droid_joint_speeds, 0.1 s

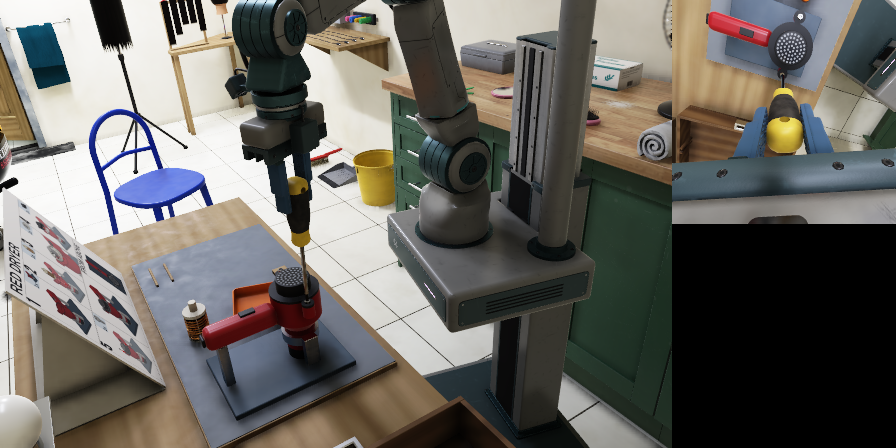R joints -12 12 30 89 -7 80 -84, 428 276 327, 0 -1 -100, -80 -60 1, 32. Torso joints 481. Base. Camera 514 949 647, -18 -86 -48, -96 25 -9

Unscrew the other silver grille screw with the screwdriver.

[0.22, 0.06, 0.28, -0.04, -0.08, 0.03, -2.16, 0.79, 0.000, 0.000, 0.000, 0.00]
